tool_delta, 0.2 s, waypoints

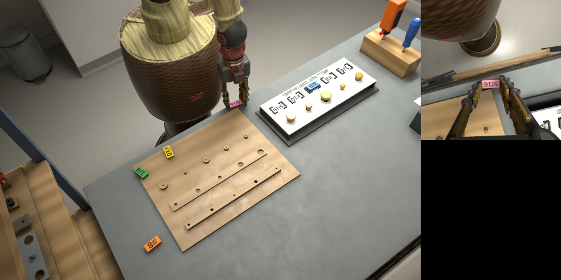R 2 863 770, 0 100 0, 94 0 34, 43. Base. Camera 891, -8 81 58, 100 9 0

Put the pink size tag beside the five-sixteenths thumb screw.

R500500495500500500491 B500500500
